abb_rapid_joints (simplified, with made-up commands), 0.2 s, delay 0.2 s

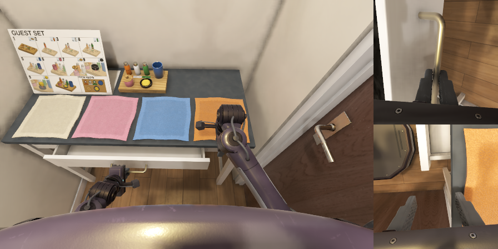R joints 2 9 -28 108 31 -108 -92, 419 -129 866, -1 0 -100, 100 0 -1, 59. L joints -38 10 3 106 -8 -32 -78, 358 271 724, 58 -1 -81, -81 1 -58, 10. Torso joints 791. Base. Head 0 57. Camera 127 1 1488, 54 0 -84, 0 -100 0
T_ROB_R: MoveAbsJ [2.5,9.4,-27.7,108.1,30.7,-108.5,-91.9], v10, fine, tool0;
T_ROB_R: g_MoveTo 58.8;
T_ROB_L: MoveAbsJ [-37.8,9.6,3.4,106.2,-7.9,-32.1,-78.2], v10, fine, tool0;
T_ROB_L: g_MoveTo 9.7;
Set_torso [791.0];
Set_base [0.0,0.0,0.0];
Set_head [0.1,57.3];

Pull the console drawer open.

T_ROB_R: MoveAbsJ [2.3,9.5,-27.7,108.3,30.7,-108.4,-91.9], v10, fine, tool0;
T_ROB_L: MoveAbsJ [-45.6,10.0,4.0,109.9,-7.1,-29.2,-78.3], v200, fine, tool0;
T_ROB_L: g_MoveTo 0.0;
Set_base [0.3,0.0,0.0];
Set_head [0.2,57.3];
